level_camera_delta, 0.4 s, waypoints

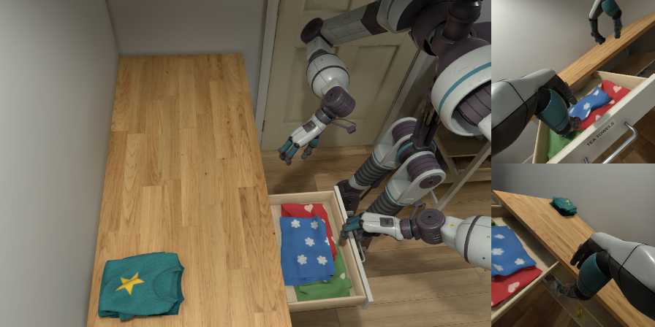R 246 1112 899, -12 99 -6, -89 -13 -43, 50, tips 22 23 153, 30 93 154, 6 93 154. L 429 1180 627, -38 92 6, 91 39 -14, 33, tips 21 -31 153, 30 -84 154, 6 -85 155. Base. Camera 2019, 4 79 61, 100 -5 0

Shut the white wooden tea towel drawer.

R501500500500500500501t500500500i500499500m500499500 L553512499503500527501t500500500i500499500m500500500 B500500500
